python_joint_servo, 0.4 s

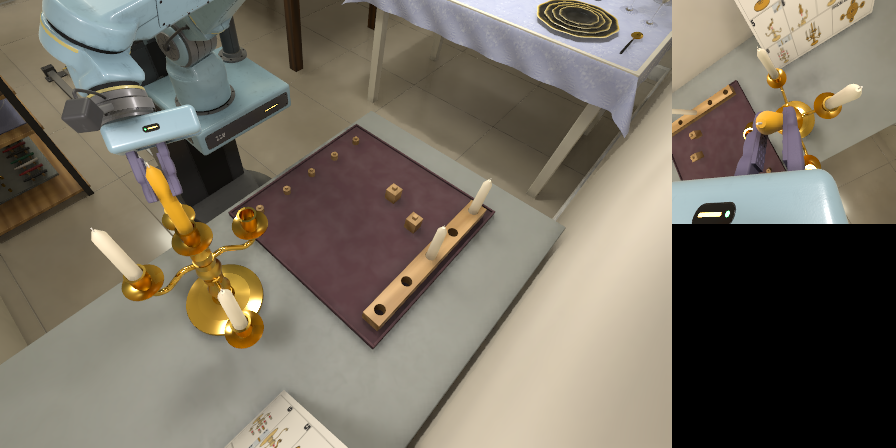R joints -13 51 -90 96 -64 -78 -48, 583 -332 336, 67 -26 -70, -37 -93 -1, 17. Torso joints 480. Camera 941 -390 684, -39 42 -82, 72 70 2
arm.servo_j([-0.229, 0.885, -1.562, 1.672, -1.125, -1.361, -0.844])
arm.gripper.move(0.017)
torso.move(0.480)

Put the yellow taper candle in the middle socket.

arm.servo_j([-0.229, 0.913, -1.556, 1.703, -1.085, -1.358, -0.880])
arm.gripper.move(0.000)
torso.move(0.479)
